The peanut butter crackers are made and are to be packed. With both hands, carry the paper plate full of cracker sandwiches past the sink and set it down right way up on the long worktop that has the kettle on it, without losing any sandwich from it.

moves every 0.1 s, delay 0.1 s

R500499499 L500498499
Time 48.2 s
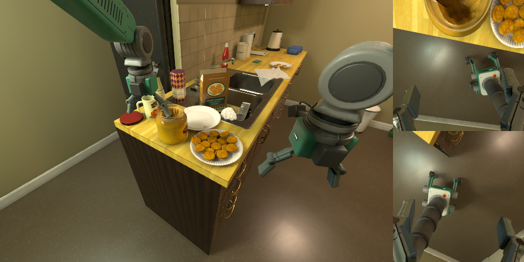C538 R551571302500600500598500482116e595464252 L458572365500600500598500482116e441472295

B501497502
B502491509
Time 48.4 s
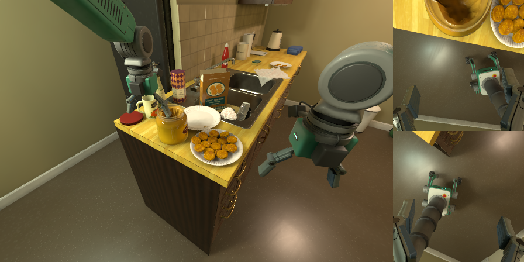C538 R551571302500600500598500482116e595464252 L458572365500600500598500482116e441472295

B504482518
B507472527
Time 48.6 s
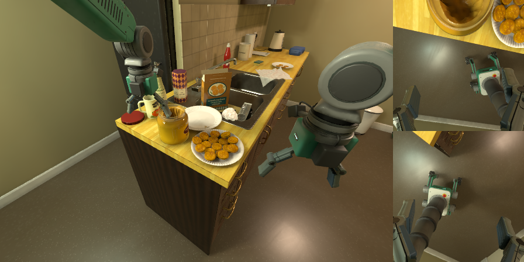C538 R551571302500600500598500482116e596464251 L459572365500600500598500482116e442472295

B509463535
B511455543
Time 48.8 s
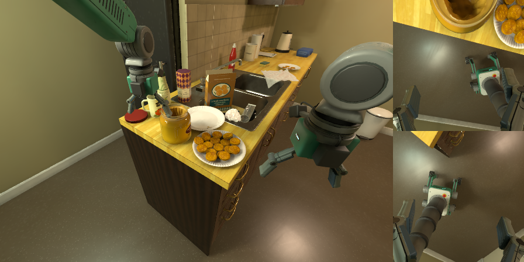C538 R552571302501600500598499482116e597464250 L460572365501600500598499482116e443472295

B513449550
L502498498 B516444556
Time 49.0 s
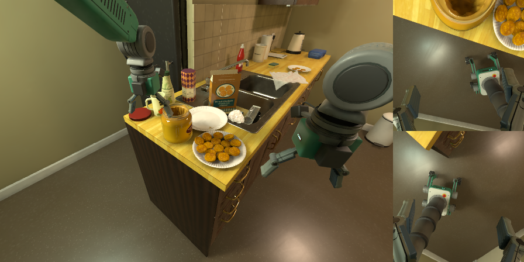C538 R553571302500600500598500482116e596464249 L460572365500600500598500482116e443472295

B517441560
B518437563
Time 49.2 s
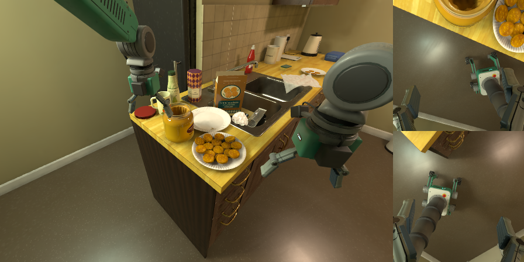C538 R552571302500600500598500482116e595464249 L460572365500600500598500482116e441472296

B519435566
B520433567
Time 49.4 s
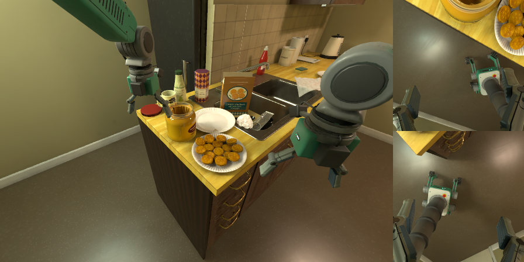C538 R552571302500600500598500482116e594464249 L459572365500600500598500482116e440472296

B519434566
B518435565
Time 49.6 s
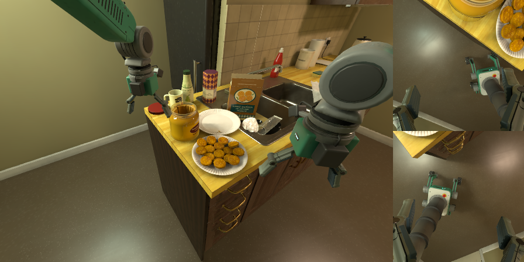C538 R551571302500600500598500482116e593464250 L459572365500600500598500482116e440472296

B518438562
B517442557
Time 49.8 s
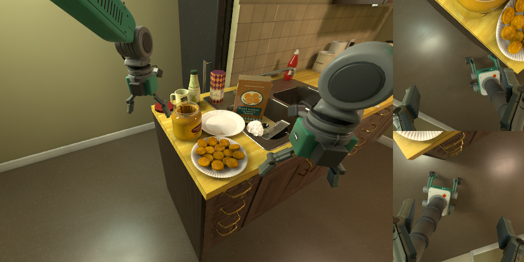C538 R551571302500600500598500482116e592464250 L458572365500600500598500482116e439472296

B514447552
B512454546
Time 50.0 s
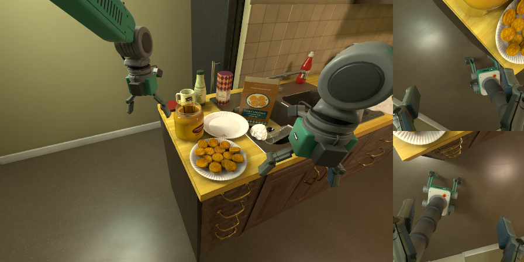C538 R550571302500600500598500482116e592464250 L458572365500600500598500482116e438472296

B510461539
B508469531
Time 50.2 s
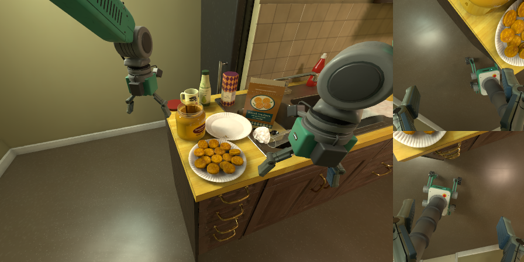C538 R550571302500600500598500482116e592464251 L458572365500600500598500482116e438472296

B506478522
B503487513
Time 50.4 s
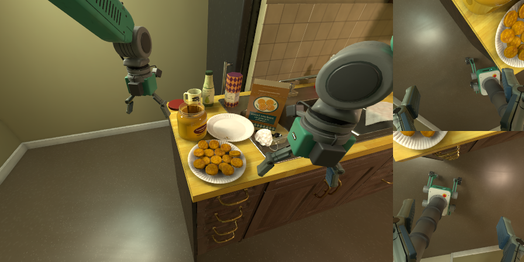C538 R549571302500600500598500482116e592464252 L457572365500600500598500482116e438472295

hold
hold
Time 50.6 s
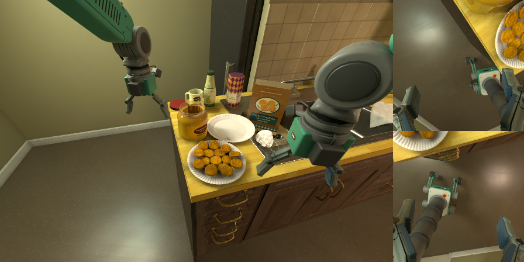C538 R549571302500600500598500482116e592464252 L457572365500600500598500482116e438472295

hold
R499498499
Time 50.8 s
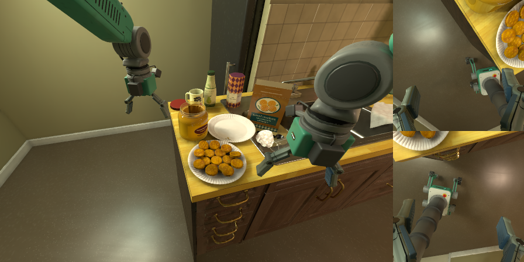C538 R549571302500600500598500482116e593464253 L457572365500600500598500482116e439472295

hold
hold
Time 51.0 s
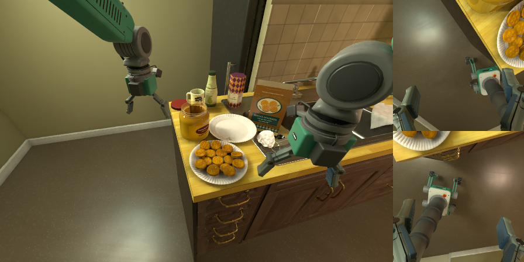C538 R550571302500600500598500482116e595464252 L458572365500600500598500482116e441472295

hold
hold
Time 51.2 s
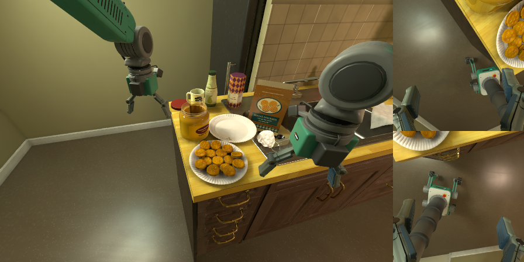C538 R551571302500600500598500482116e595464252 L458572365500600500598500482116e441472295

hold
hold
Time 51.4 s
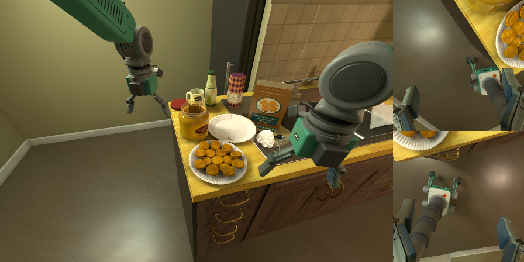C538 R551571302500600500598500482116e595464252 L458572365500600500598500482116e441472295

R502500508500500503460 L503500497500500497460
R504502519501499506460 L507502494499499494460
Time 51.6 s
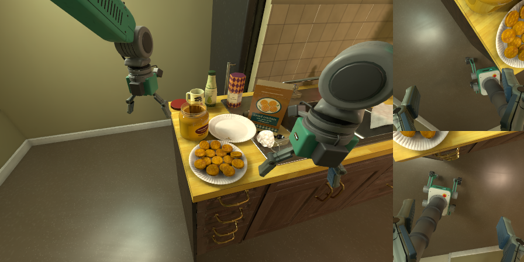C538 R551571302500600500598500482116e595464252 L459572365500600500598500482116e441472295

R507505531501498509460 L512504492499498491460
R508508540502498512500 L515507490499498488500
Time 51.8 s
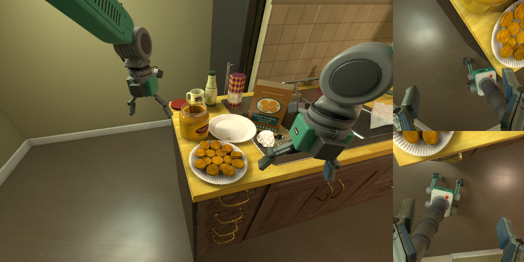C538 R552572308494600500598506483116e599466254 L460573364506600499598494483116e439472295

R508511545502498515500e537540526 L517510489499498485500
R508512546502497517460 L517512489498497483460
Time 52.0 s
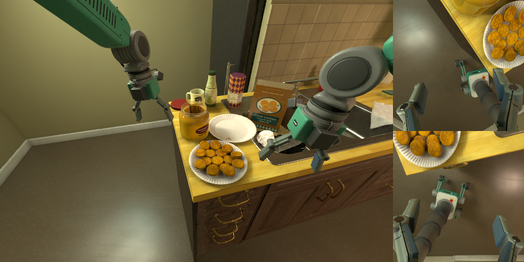C538 R553574317484599501598516485097e604472259 L464575362515599499598485484086e435472295

R508514544503497517460 L517514490498497482460
R507516541503498517460 L516516491498497482460
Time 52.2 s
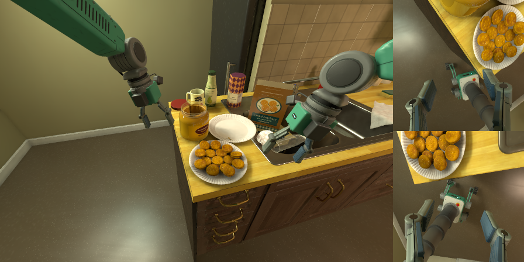C538 R555577327472596501595528487076e612482264 L468578360528596498595472487076e429473297

R504518537503497517460 L515517491498497482460
R503519533503497517460 L514518492498497483465
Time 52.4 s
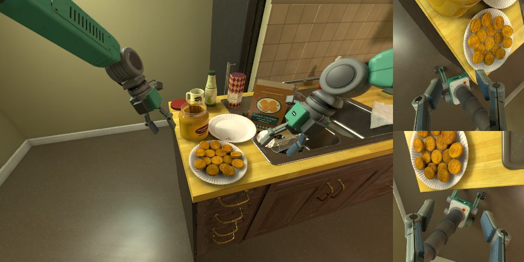C538 R557581336460592502591540489071e618492269 L471582358540592497591460489043e421477300

R502521529503497517460 L512520494498497483500
R501523526502498518500 L511522496498497482500
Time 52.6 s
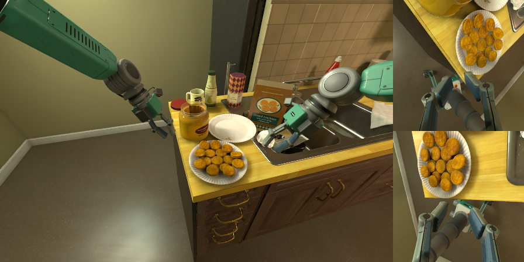C538 R557586343449586502586551492036e622502272 L475586357551586497586449492021e414482303

R499525522502498518500 L510524497498497482500
R498525519503497517500 L509525498499497483500
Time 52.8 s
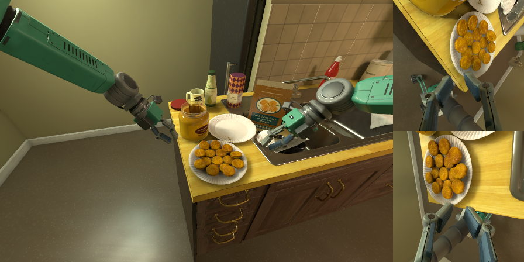C538 R558591349438578502578562494021e625513276 L477592356562578497578438495021e405489308

R498523514503498515500 L508523499499497485500
R498521509502499513500 L506521500499498487500
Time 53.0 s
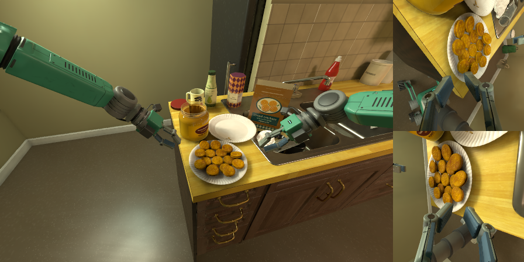C538 R557597352429570501570571497021e626524278 L479597356571570498570429497021e397500311

R498519505501499509500 L504518500499499491500
R497517503501499505500e494527507 L503516500500499495500
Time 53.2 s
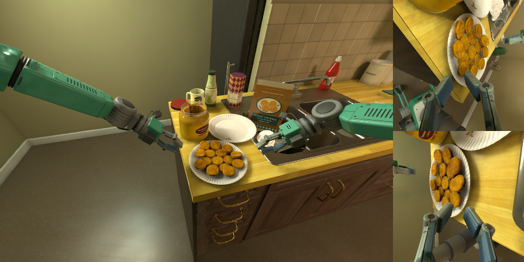C538 R557602354423564501564577498021e627533279 L481602356577564498564423498021e392509313

R497512502 L502512500
R499509500 L501508500
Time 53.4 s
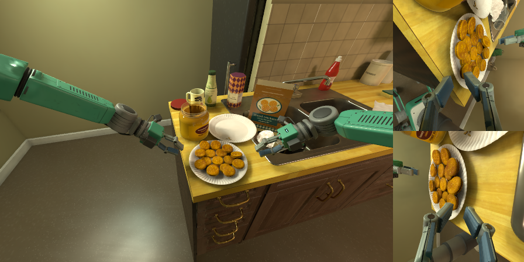C538 R557606355421562501562579499021e626538280 L481606357579562499562421499021e390515314

L501503499
hold
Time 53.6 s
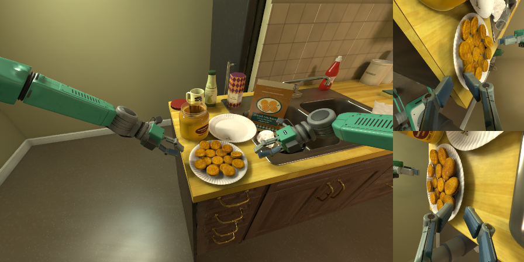C538 R556607356421562501561579499021e626540280 L481607357579562499562421499021e390517315

hold
hold
R500499499
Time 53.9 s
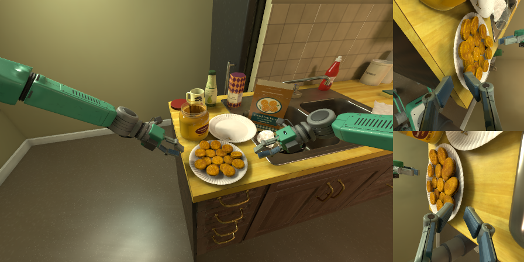C538 R556607356421562501562579499021e625540280 L481607357579562499562421499021e390517315

hold
L501497498
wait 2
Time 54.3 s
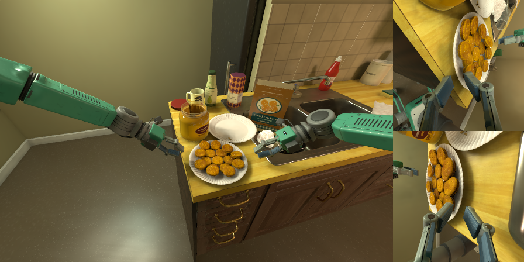C538 R556607356421562501562579499021e625540281 L482607357579562499562421499021e390517315

hold
R498503498 L501503499
R496508498 L503508498
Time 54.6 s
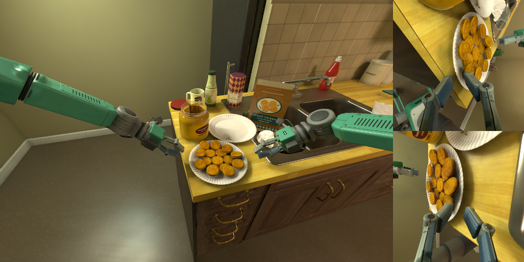C538 R556607356421562501562579499021e625540281 L482607357579562499562421499021e390517315

R493512498 L506512498500500499500
R491512499 L509513499
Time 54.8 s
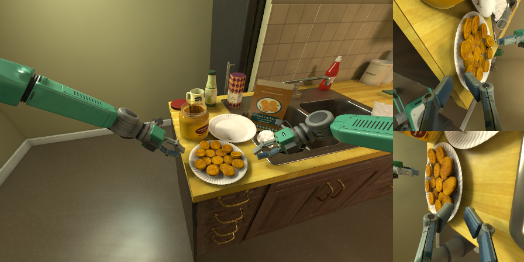C538 R555609356421562501562579499021e625541281 L482609357579562499562421499021e391519316

R488510499 L512511499
R486507498 L515507498
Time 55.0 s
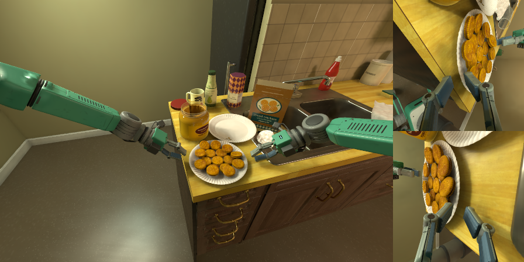C538 R554612356421562501562579499021e624543282 L484612356579561498561421499021e392522317

R487503498 L514503498
R489500498 L512501498
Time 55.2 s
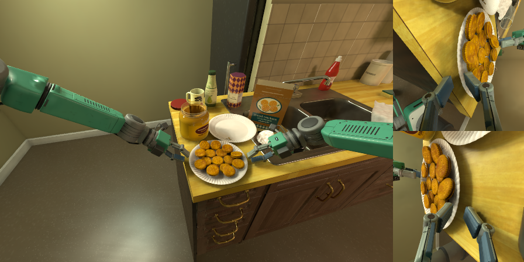C538 R551614355421562501562579499021e622544283 L487614356579561499561421499021e394524318

R492499499 L508499499
R495499499 L505498499
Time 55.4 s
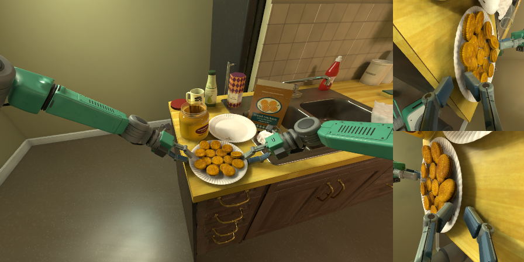C538 R548615355421562501562579499021e621544283 L490615356579561499561421499021e396525319

R498498499 L503498499
L501498498499500500500
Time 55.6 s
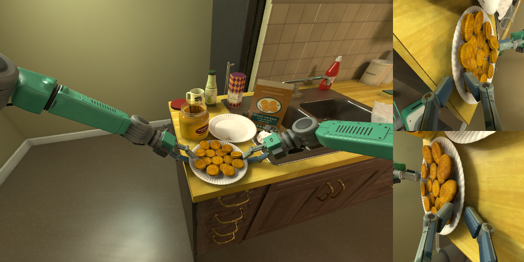C538 R547615355421562501562579499021e621544284 L491615356579561499561421499021e397525319

hold
R500498499500500500479 L500498499500500500479
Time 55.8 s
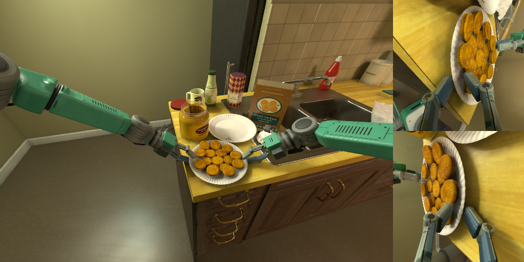C538 R547615355421562501562579499021e620544284 L491615356579561498561421499021e397525319

hold
L500499499
hold
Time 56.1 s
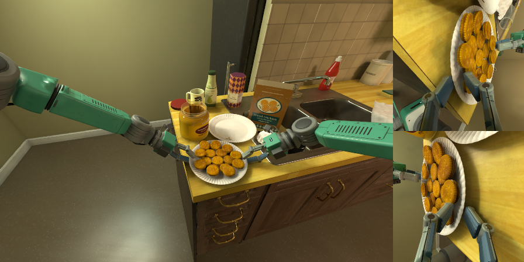C538 R547615355421562501562579499021e620544284 L491615356579561498561421499021e397525319

hold
hold
